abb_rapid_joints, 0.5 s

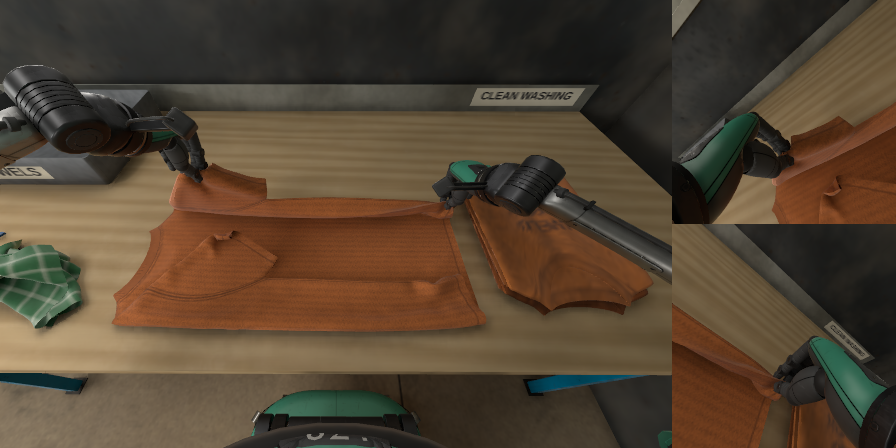R joints 35 62 -40 120 27 -63 53, 526 -243 70, 18 -1 -98, 98 0 18, 0, tips 14 35 125, 22 50 126, 2 50 127, -12 47 122, -28 49 109. L joints 55 72 -46 126 51 -70 49, 503 253 167, 10 0 -100, -99 3 -10, 0, tips 15 -39 125, 22 -52 126, 7 -51 126, -13 -47 122, -28 -48 109. Torso joints 241. Base. Head 0 45. Camera 135 0 486, 61 0 -79, 0 -100 0
T_ROB_R: MoveAbsJ [34.5,61.8,-40.2,120.2,27.1,-62.6,52.8], vmax, fine, tool0;
T_ROB_R: g_MoveTo 0.0;
T_ROB_R: Set_thumb [14.1,35.2,124.8];
T_ROB_R: Set_index [21.8,49.7,125.5];
T_ROB_R: Set_middle [2.3,50.2,126.8];
T_ROB_R: Set_ring [-12.4,47.2,121.7];
T_ROB_R: Set_little [-27.8,49.0,109.2];
T_ROB_L: MoveAbsJ [55.1,72.3,-45.8,125.6,51.0,-70.1,49.0], vmax, fine, tool0;
T_ROB_L: g_MoveTo 0.0;
T_ROB_L: Set_thumb [15.0,-38.8,124.9];
T_ROB_L: Set_index [21.7,-52.2,126.2];
T_ROB_L: Set_middle [6.8,-50.7,125.8];
T_ROB_L: Set_ring [-12.6,-47.4,121.9];
T_ROB_L: Set_little [-27.8,-48.5,109.4];
Set_torso [241.0];
Set_base [0.0,0.0,0.0];
Set_head [0.1,44.8];

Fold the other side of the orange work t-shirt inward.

T_ROB_R: MoveAbsJ [29.1,65.3,-39.9,124.5,22.3,-60.2,58.0], vmax, fine, tool0;
T_ROB_R: Set_thumb [20.3,74.4,104.9];
T_ROB_R: Set_index [18.0,26.9,113.5];
T_ROB_R: Set_middle [5.2,37.2,119.0];
T_ROB_R: Set_ring [-12.4,47.0,121.6];
T_ROB_R: Set_little [-27.7,49.0,109.2];
T_ROB_L: MoveAbsJ [46.7,86.7,-48.4,137.3,51.2,-58.8,52.8], vmax, fine, tool0;
T_ROB_L: Set_thumb [20.0,-78.9,103.0];
T_ROB_L: Set_index [18.1,-28.0,113.8];
T_ROB_L: Set_middle [4.7,-39.4,119.7];
T_ROB_L: Set_ring [-12.5,-47.9,121.8];
T_ROB_L: Set_little [-27.8,-48.4,109.4];
